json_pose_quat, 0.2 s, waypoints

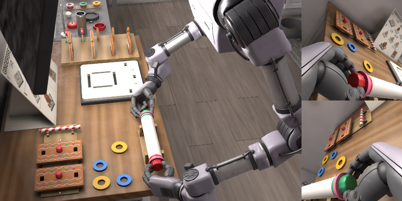R 208 -179 917, -1 97 -24, 96 -6 -28, 29, tips 10 24 124, 22 66 124, 5 69 125, -12 43 56, -28 40 51. L 227 104 916, -12 -96 -26, -97 6 22, 28, tips 20 -26 124, 22 -69 126, 5 -68 126, -12 -43 55, -28 -40 51. Base. Camera 459 1032 1926, -17 -77 -61, -98 22 0
{"right": {"position": [0.208, -0.179, 0.917], "rotation": [0.496, -0.632, -0.471, -0.363], "gripper": 0.029, "thumb": [0.010, 0.024, 0.124], "index": [0.022, 0.066, 0.124], "middle": [0.005, 0.069, 0.125], "ring": [-0.012, 0.043, 0.056], "little": [-0.028, 0.040, 0.051]}, "left": {"position": [0.227, 0.104, 0.916], "rotation": [0.500, 0.589, -0.530, 0.349], "gripper": 0.028, "thumb": [0.020, -0.026, 0.124], "index": [0.022, -0.069, 0.126], "middle": [0.005, -0.068, 0.126], "ring": [-0.012, -0.043, 0.055], "little": [-0.028, -0.040, 0.051]}, "base": [0.000, 0.000, 0.000]}

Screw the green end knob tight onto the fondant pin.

{"right": {"position": [0.206, -0.177, 0.915], "rotation": [0.495, -0.629, -0.477, -0.364], "gripper": 0.016, "thumb": [0.009, 0.024, 0.124], "index": [0.022, 0.067, 0.124], "middle": [0.005, 0.070, 0.125], "ring": [-0.012, 0.042, 0.056], "little": [-0.027, 0.040, 0.051]}, "left": {"position": [0.227, 0.102, 0.917], "rotation": [0.508, 0.593, -0.523, 0.342], "gripper": 0.015, "thumb": [0.020, -0.025, 0.124], "index": [0.022, -0.070, 0.126], "middle": [0.005, -0.069, 0.126]}}
